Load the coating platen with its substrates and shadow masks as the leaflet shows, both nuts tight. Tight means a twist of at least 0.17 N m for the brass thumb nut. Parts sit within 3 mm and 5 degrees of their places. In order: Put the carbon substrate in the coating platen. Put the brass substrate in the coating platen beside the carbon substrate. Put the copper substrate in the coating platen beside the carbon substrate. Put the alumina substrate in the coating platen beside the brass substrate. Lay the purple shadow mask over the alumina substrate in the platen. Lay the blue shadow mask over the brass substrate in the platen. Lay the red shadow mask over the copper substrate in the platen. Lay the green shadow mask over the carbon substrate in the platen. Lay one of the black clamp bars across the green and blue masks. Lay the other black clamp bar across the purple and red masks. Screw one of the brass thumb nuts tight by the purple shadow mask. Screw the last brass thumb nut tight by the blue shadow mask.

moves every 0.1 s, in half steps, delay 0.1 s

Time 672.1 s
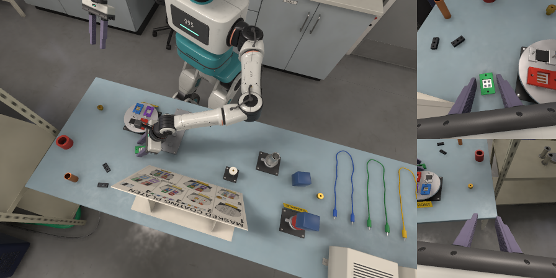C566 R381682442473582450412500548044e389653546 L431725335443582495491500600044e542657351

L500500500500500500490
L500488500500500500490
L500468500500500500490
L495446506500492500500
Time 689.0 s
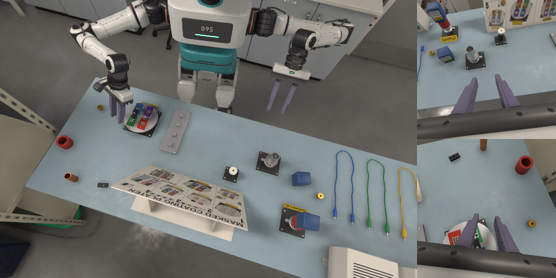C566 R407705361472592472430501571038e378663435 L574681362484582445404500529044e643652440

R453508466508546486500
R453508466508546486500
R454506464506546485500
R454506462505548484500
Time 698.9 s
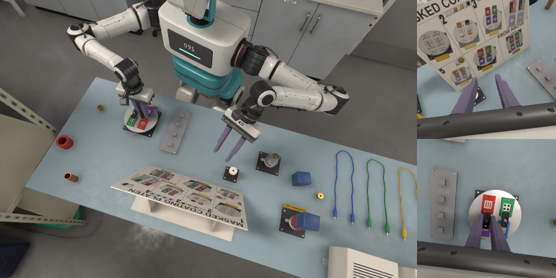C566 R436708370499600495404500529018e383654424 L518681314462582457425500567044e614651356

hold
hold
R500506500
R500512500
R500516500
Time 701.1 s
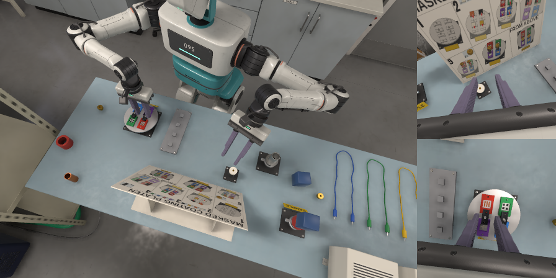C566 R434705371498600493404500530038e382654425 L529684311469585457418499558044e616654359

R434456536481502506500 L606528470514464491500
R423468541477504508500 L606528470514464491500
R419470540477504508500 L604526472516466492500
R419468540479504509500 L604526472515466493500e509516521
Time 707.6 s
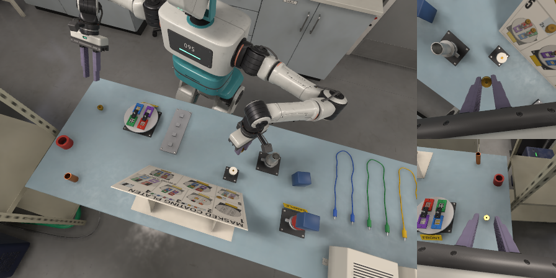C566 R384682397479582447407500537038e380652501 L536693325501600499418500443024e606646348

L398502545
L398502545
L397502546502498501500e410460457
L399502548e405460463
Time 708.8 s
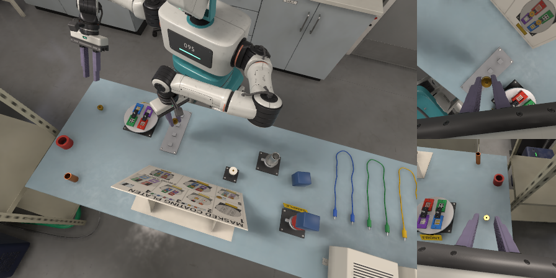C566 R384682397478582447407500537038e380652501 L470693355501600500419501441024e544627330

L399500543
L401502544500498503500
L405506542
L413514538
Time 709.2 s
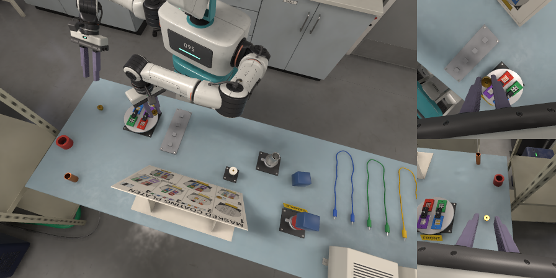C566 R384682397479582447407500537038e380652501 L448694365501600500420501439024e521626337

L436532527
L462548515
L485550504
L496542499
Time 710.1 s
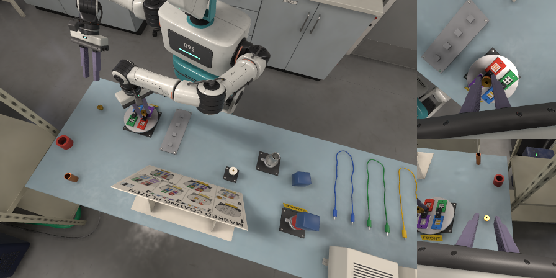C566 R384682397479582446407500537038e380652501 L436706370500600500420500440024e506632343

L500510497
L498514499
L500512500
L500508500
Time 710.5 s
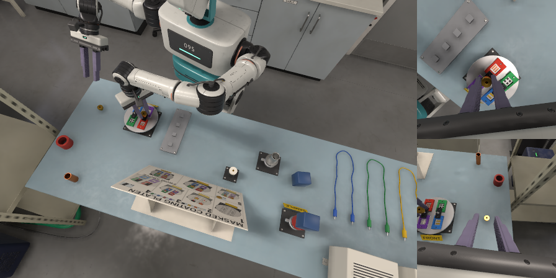C566 R384682397479582446407500537038e380652501 L436708370500600500420500440024e506633343

L498502499500502500500
L498502499500514500500
L498502499499532502500
L498502499499562502500
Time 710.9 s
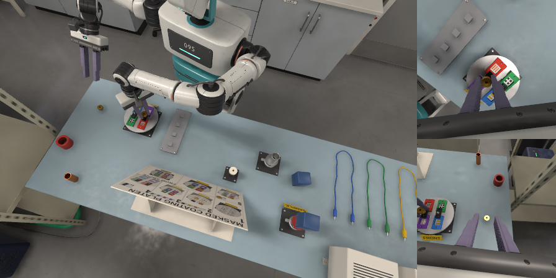C566 R384682397479582446407500537038e380652501 L436709370500600500418500443023e506634342

L498502499500588500500
L498502499500600500500
L498502499500604500500
L498502499500604500500
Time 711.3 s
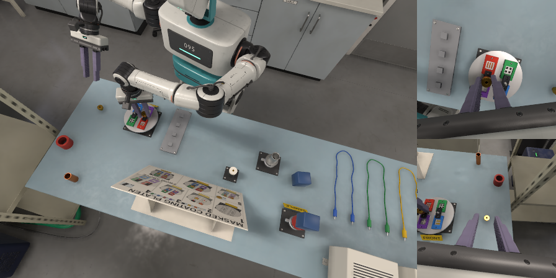C566 R384682397479582446407500537038e380652501 L436709370500600500400500498023e506636342

L500502500500604500500
L501502498500604500500
L501502498500604500500
L501502498500602500500
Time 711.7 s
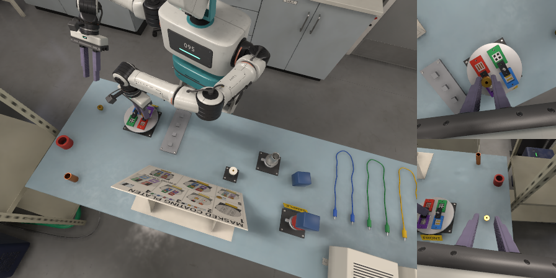C566 R384682397479582446407500537038e380652501 L436709370500600500428500570023e505639341

L501502498500602500500
L501502498500602500500
L501502498500602500500
L501502498500602500500
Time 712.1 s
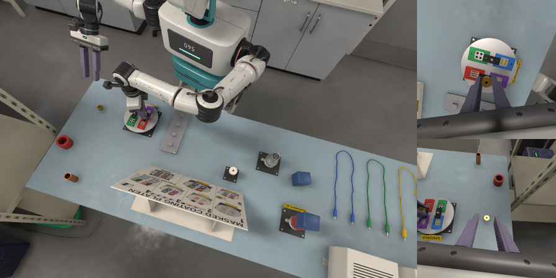C566 R384682397479582446407500537038e380652501 L436709370500600500498500600023e505642341

L501502498500604500500
L501502498500604500500
L500502497500602500500
L500502497500602500500
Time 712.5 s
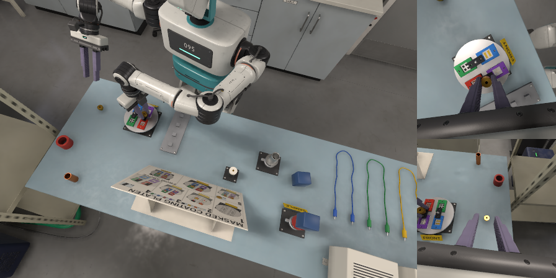C566 R384682397479582446407500537038e380652501 L436709370500600500569500572023e505644340

L500502497500602500500
L501502496500602500500
L500502497500602500500
L500502497498602499500
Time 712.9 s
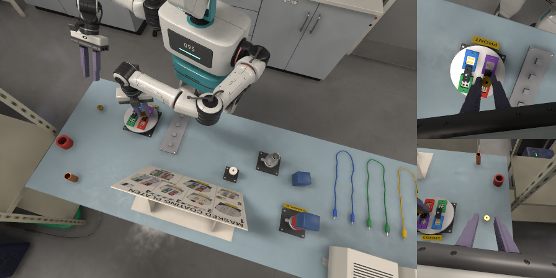C566 R384682397479582446407500537038e380652501 L436709370500600501600500503023e505646340

L500502497497602500500
L500502497500604500500
L500502497500604500500
L500500497500602500500
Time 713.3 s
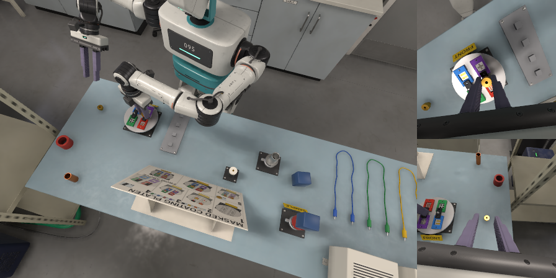C566 R384682397479582446407500537038e380652501 L436709370500600500573500431023e505647340

L500500497500602500500
L500500497499602502500
L500500497499596502500
L500500497500560500500
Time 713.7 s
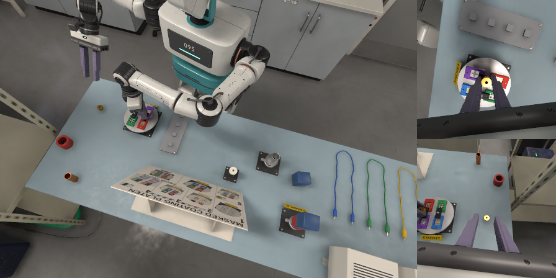C566 R384682397479582446407500537038e380652501 L436709370500600500504500400023e505648340

hold
hold
hold
L498500499500498500510
L498500499500496500509
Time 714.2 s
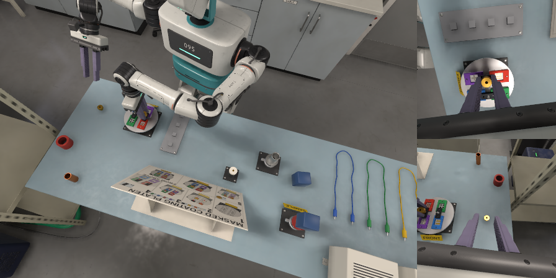C566 R384682397479582446407500537038e380652501 L436709370500600500477500403023e505648340

L500500497500484500500
L500500497500466500500
L500500500500436500500
L499500502500408500500
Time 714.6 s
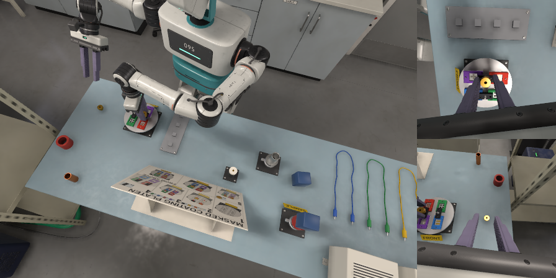C566 R384682397479582446407500537038e380652501 L436709370500600500496500400032e505648340

L499500502500396500500
L500500500500394500500
L500500500500392500500
L500500500500392500500
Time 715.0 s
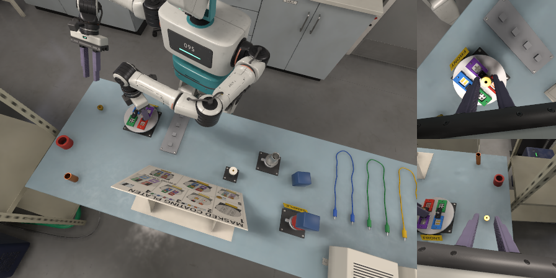C566 R384682397479582446407500537038e380652501 L436709370500600500568500426032e505647340

L500500500500394500500
L500500500500394500500
L500500500500392500500e502486501
L500500500500392500500
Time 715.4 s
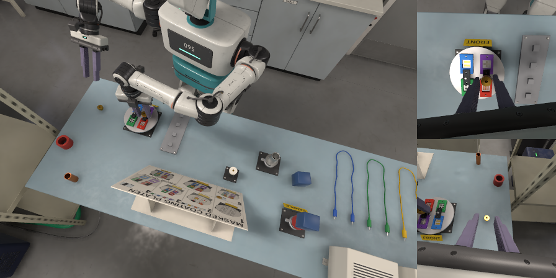C566 R384682397479582446407500537038e380652501 L436709370500600500600500499032e505646340

L500500500500392500500
L500500503500394500500
L500500500499394502500
L500500500499392502500
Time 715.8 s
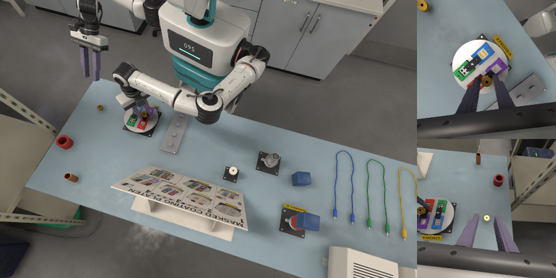C566 R384682397479582447407500537038e380652501 L436709370500600500570500572032e505644341

L500500500500392500500
L500500500502394501500
L500500500500394500500
L500500500500392500500
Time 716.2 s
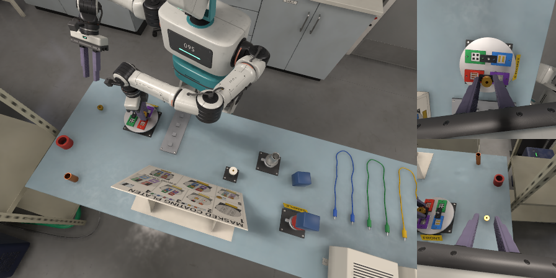C566 R384682397479582446407500537038e380652501 L436709370500600500495500600032e505642341

L500500500500392500500
L500500500500394500500
L500500500500394500500
L500500500500392500500
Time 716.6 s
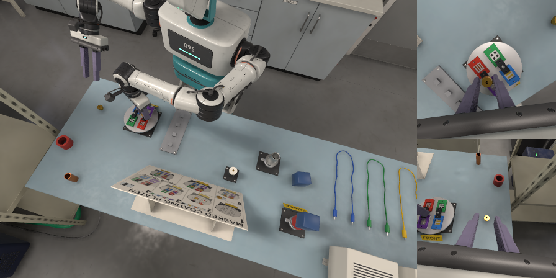C566 R384682397479582446407500537038e380652501 L436709370500600500424500565032e505639341

L500500500500392500500
L500500500500394500500
L500500500500394500500
L500500500500392500500
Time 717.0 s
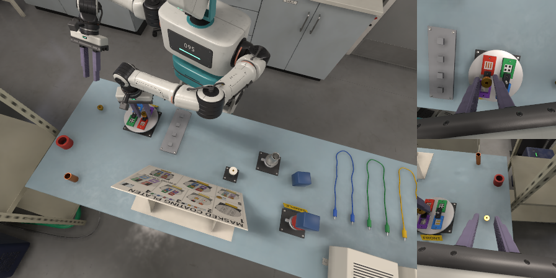C566 R384682397479582446407500537038e380652501 L436709370500600500401500490032e506637342

L500500500500392500500
L500500500500400500500
L500500500500438500500
L500500500
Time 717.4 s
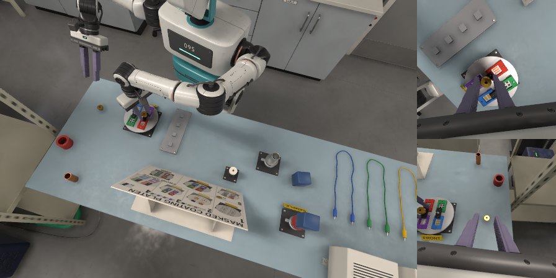C566 R384682397479582446407500537038e380652501 L436709370500600500435500424032e506633342

hold
hold
L500500500500502500482
L500500500500504500500
L500500500500514500500
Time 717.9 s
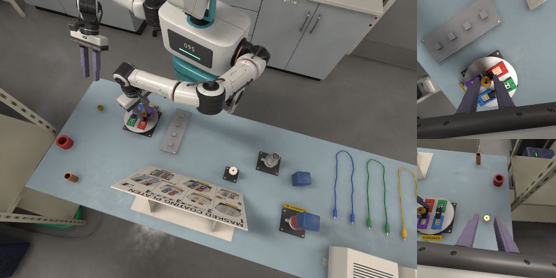C566 R384682397479582446407500537038e380652501 L436709370500600500437500422032e506633343

L500500500500530500500
L500500500500562500500
L500500497500592500500
L500500497500606500500
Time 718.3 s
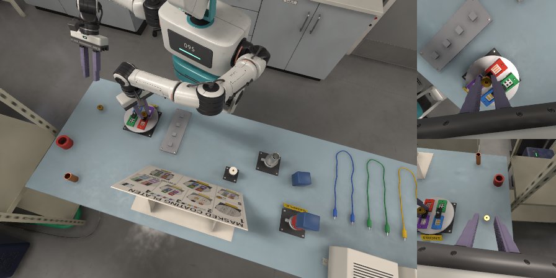C566 R384682397479582446407500537038e380652501 L436709370500600500419500442023e506634342

L500500497500608500500
L501500498500606500500
L501500498500606500500
L501500498500608500500
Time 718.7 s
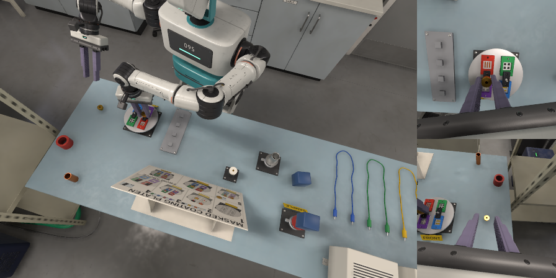C566 R384682397479582446407500537038e380652501 L436709370500600500402500518023e506638341

L501500498500608500500
L501500498500608500500
L501500498500606500500
L501500498500606500500
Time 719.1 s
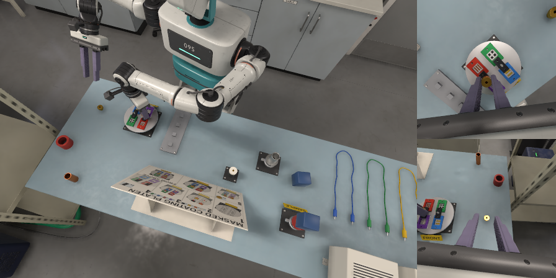C566 R384682397479582446407500537038e380652501 L436709370500600500446500584023e505641341

L501500498500608500500
L501500498500608500500
L501500498500608500500
L501500498500608500500
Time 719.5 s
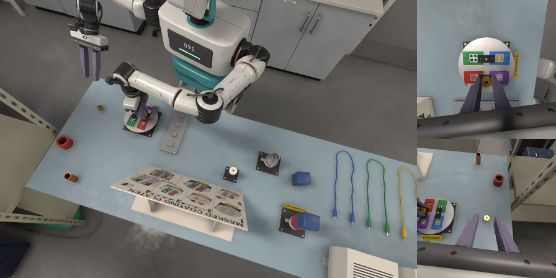C566 R384682397479582446407500537038e380652501 L436709370500600500524500597023e505643340

L500500497500606500500
L500502497500606500500
L500502497500608500500
L500502497500608500500
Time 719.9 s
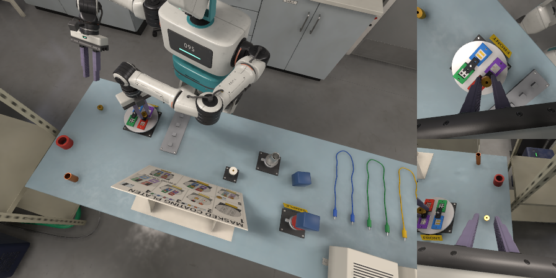C566 R384682397479582446407500537038e380652501 L436709370500600500587500549023e505645340

L500502497500608500500
L500502497500606500500
L500502497500606500500
L500502497500608500500
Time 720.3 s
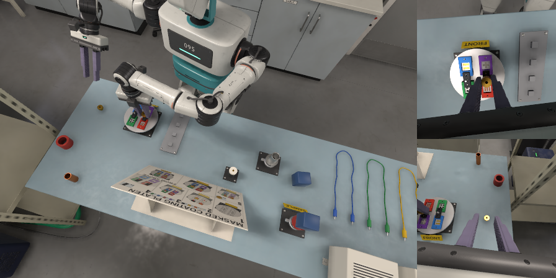C566 R384682397479582446407500537038e380652501 L436709370500600500595500470023e505647340

L500502497500608500500
L500502497500606500500
L500502497500606500500
L500502497500608500500
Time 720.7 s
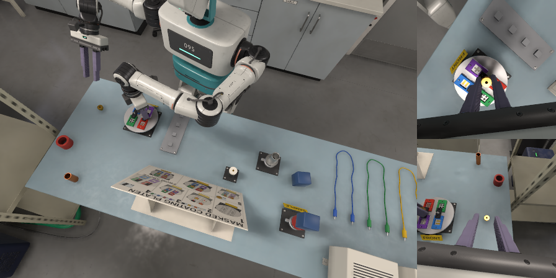C566 R384682397479582446407500537038e380652501 L436709370500600500544500410023e505648340

L500502497500600500500
L500502497500562500500
L500502497500522500500
hold
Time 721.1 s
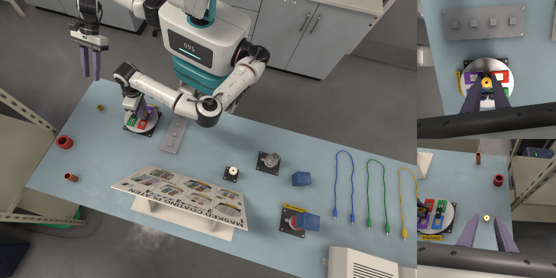C566 R384682397479582446407500537038e380652501 L436709370500600500478500402023e505649340

hold
L500502497500498500510
L500502497500494500509
L500502497500484500500
L500502497500468500500
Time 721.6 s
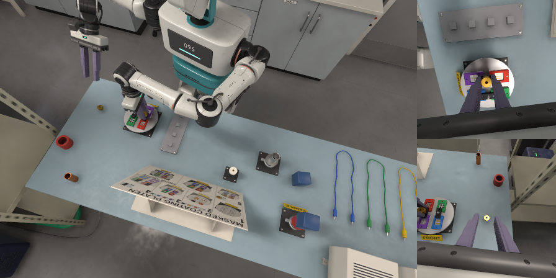C566 R384682397479582446407500537038e380652501 L436709370500600500477500403023e505649340

L500500500500436500500
L500498503500406500500
L500500503500394500500
L500500500500394500500
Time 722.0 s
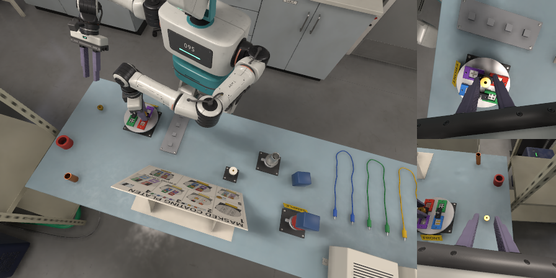C566 R384682397479582446407500537038e380652501 L436709370500600500523500403032e505648340

L500500500500394500500
L500500500500392500500
L500500500500392500500
L500500500500394500500e502484501
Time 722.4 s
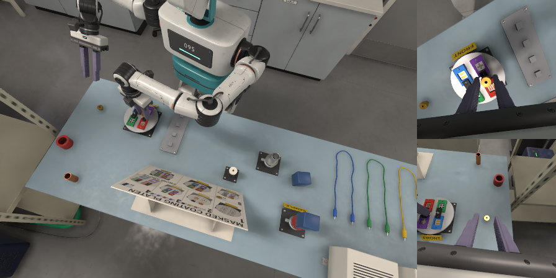C566 R384682397479582446407500537038e380652501 L436709370500600500587500450032e505647340

L500500500500394500500
L498500499500392500500
L500500500500392500500
L500500500500392500500
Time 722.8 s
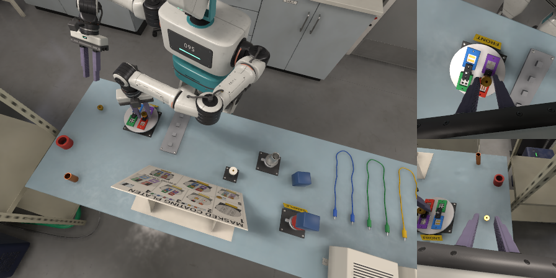C566 R384682397479582446407500537038e380652501 L436709370500600500596500529032e505644340

L500500500499394502500
L500500500499394502500
L500500500500392500500
L500500500500392500500
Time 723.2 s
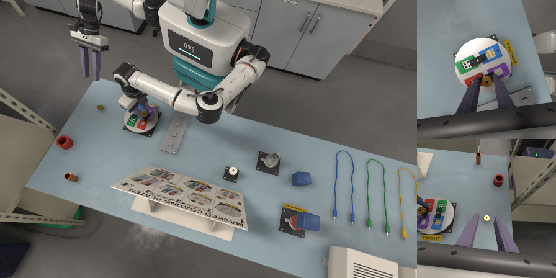C566 R384682397479582446407500537038e380652501 L436709370500600500545500589032e505643340

L499500502500394500500
L500500500500394500500
L500500500500392500500
L500500500500392500500
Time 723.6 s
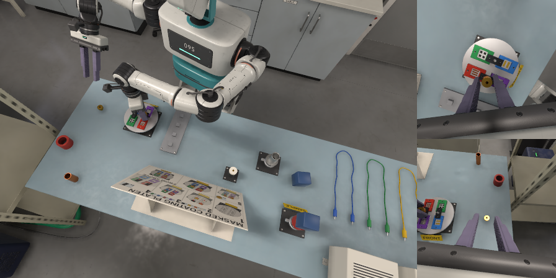C566 R384682397479582446407500537038e380652501 L436709370500600500466500594032e505641341

L500500500500392500500
L500500500499392502500
L500500500499394502500
L502500501500394500500
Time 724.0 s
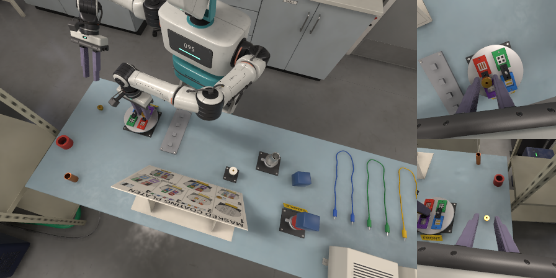C566 R384682397479582446407500537038e380652501 L436709370500600500408500539032e505638341

L500500500500392500500
L500500500500392500500
L500500500500394500500
L500500500500400500500
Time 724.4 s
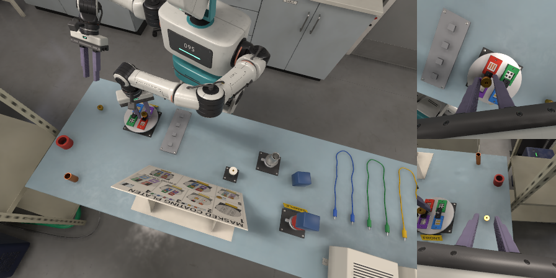C566 R384682397479582446407500537038e380652501 L436709370500600500409500459032e506635342

L500498500500438500500
L500500500500478500500
hold
L500500500
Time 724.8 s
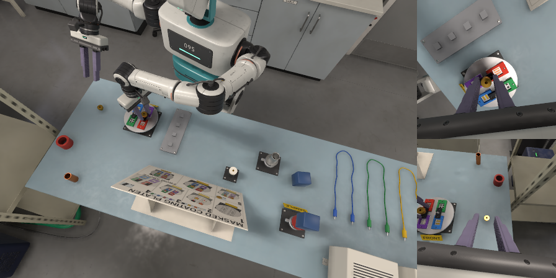C566 R384682397479582446407500537038e380652501 L436709370500600500438500422032e506633343

L500500500500502500482
hold
L500500500500504500500
L500500500500516500500
L498500499500532500500
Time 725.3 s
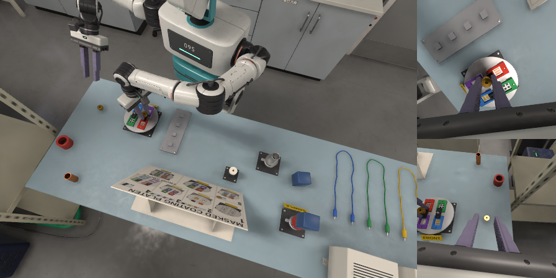C566 R384682397479582446407500537038e380652501 L436709370500600500437500423024e506633343

L498500499500562500500
L498500499500592500500
L498500499500604500500
L500500500500606500500
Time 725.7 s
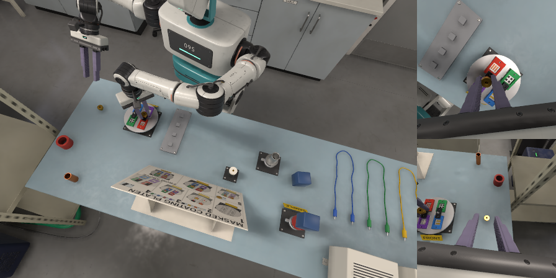C566 R384682397479582446407500537038e380652501 L436709370500600500409500459023e506635342

L500500500500608500500
L501500498500608500500
L501500498500608500500
L501500498500608500500
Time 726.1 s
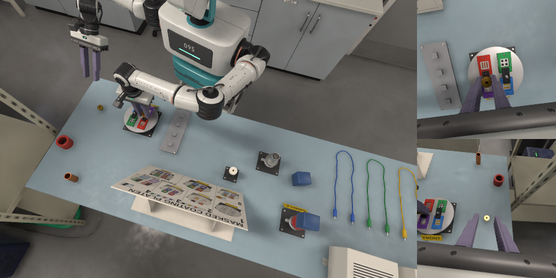C566 R384682397479582446407500537038e380652501 L436709370500600500407500538023e506638341

L501500498500608500500
L501500498500606500500
L501500498500606500500
L501500498500608500500
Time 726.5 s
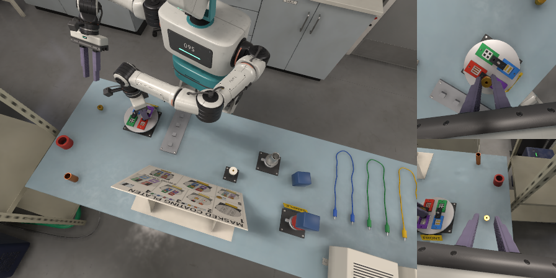C566 R384682397479582446407500537038e380652501 L436709370500600500464500593023e505641341

L501500498500608500500
L501500498498608499500
L501500498498608499500
L502500497500606500500
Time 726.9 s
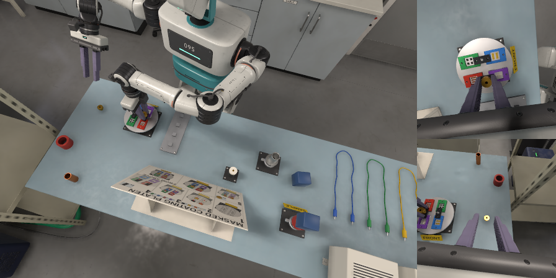C566 R384682397479582446407500537038e380652501 L436709370500600500544500590023e505644340

L501500496500606500500
L501500496498608499500
L501500496498608499500
L501500496498608499500
